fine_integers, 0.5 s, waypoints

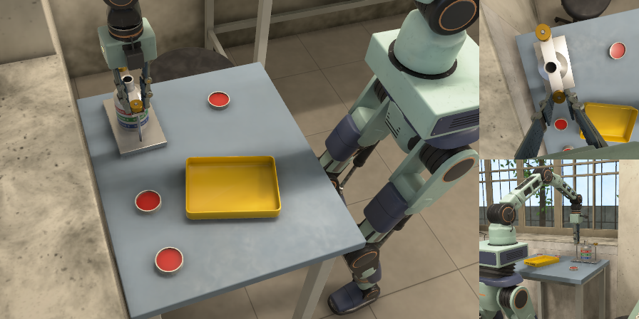R 650 -104 146, 1 -1 -100, -100 -10 -1, 28. Base. Camera 733 699 929, -24 -58 -78, -95 32 5
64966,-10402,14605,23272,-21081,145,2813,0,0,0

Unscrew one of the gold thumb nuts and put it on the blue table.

65021,-10492,14597,30685,-6529,74,2071,-10,6,0
